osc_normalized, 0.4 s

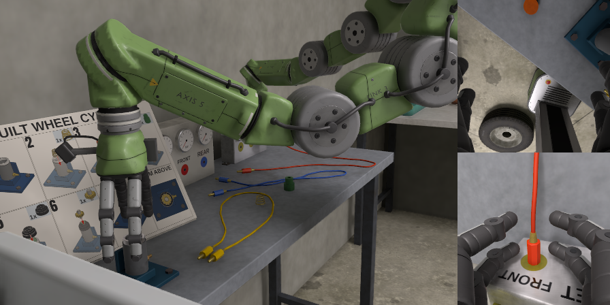R 481 -660 60, -15 -31 -94, 35 87 -34, 31, tips 19 -23 147, 18 24 147, -18 24 147, -18 -24 147. L 536 377 168, 0 0 -100, 28 -96 0, 126, tips 18 74 147, 18 -74 147, -18 -74 147, -18 74 147. Base. Camera 236 976 453, 23 -94 -26, -97 -23 -4

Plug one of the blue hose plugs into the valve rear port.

[-0.005, 0.005, 0.034, 0.000, 0.000, 0.000, 0.53, 0.000, 0.000, 0.000, 0.000, 0.000, 0.000, 0.000, 0.000, 0.000, 0.000, 0.000, 0.000, 0.000, -0.003, -0.004, 0.002, 0.004, 0.000, -1.00, 0.000, 0.000, 0.000, 0.000, 0.000, 0.000, 0.000, 0.000, 0.000, 0.000, 0.000, 0.000, -0.003, 0.001, -0.001]
